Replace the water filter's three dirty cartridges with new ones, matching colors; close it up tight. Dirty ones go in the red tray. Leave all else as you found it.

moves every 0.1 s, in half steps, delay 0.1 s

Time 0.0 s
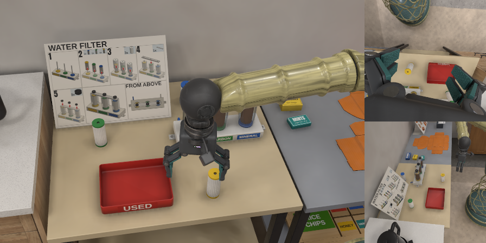C544 R510706421499600500400499506112e630646441

hold
B500500503
B500500510
B500500520
R497500499 B500500530
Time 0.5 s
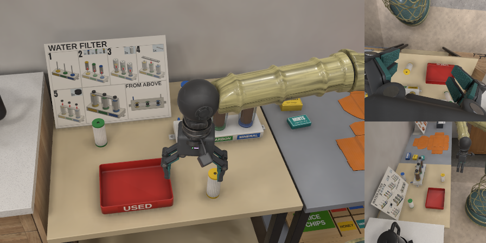C544 R507706419499600500400499503112e626646442

B500500539
B500500548
R499500498 B500500556
B500500563
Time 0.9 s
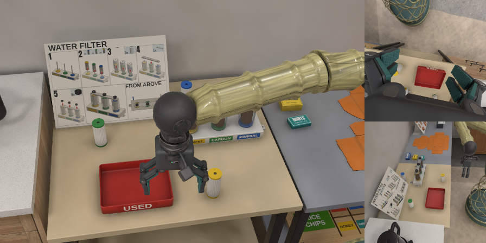C544 R493706406499600500401499489112e607646446

B500500569
R499500498 B500500574
B500500577
B500500579
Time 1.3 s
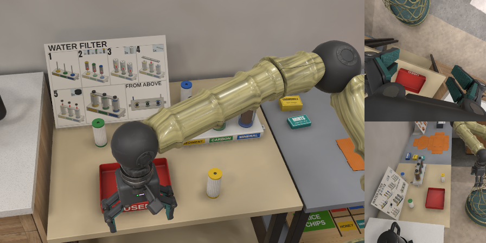C544 R474706382500600499405499467112e577646446

R499500498 B500500580
B500500579
B500500577
B500500575
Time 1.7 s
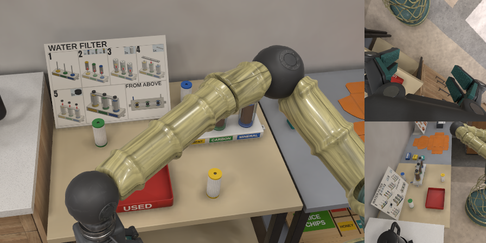C544 R461706352500600499416500446112e546646439

B500500570
B500500564
B500500557
R501500502 B500500550
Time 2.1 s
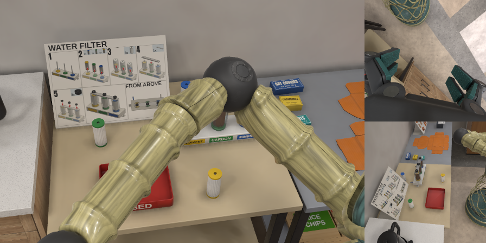C544 R456706325500600500428500430112e522646427

B500500542
B500500533
R501498502 B500500522
B500500512
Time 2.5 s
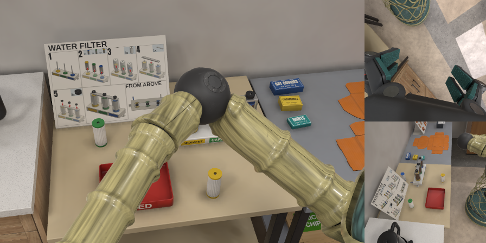C544 R455706312500600500436500423112e510646420

R502498504
R501500502
hold
hold
